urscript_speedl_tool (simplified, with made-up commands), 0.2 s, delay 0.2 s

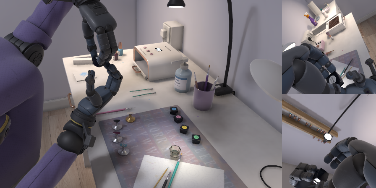R -94 296 571, 0 -100 1, 71 0 70, 37, tips 17 14 105, 26 67 106, 7 67 106. L -95 252 571, 0 100 1, -70 0 71, 21, tips 17 -20 106, 26 -57 106, 7 -57 106. Camera 576, 0 53 85, 100 -1 0

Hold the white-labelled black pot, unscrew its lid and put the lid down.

right: speedl(in_tool([-0.003, 0.000, 0.025, 0.00, 0.00, 0.00]), a=5)
right: rq_move(138)
right: set_thumb([0.000, 0.000, 0.000])
right: set_index([0.000, 0.000, 0.000])
right: set_middle([0.000, 0.000, 0.000])
left: speedl(in_tool([0.000, 0.000, 0.000, 0.00, 0.00, 0.00]), a=5)
left: rq_move(234)
left: set_thumb([0.000, 0.000, 0.000])
left: set_index([0.000, 0.000, 0.000])
left: set_middle([0.000, 0.000, 0.000])
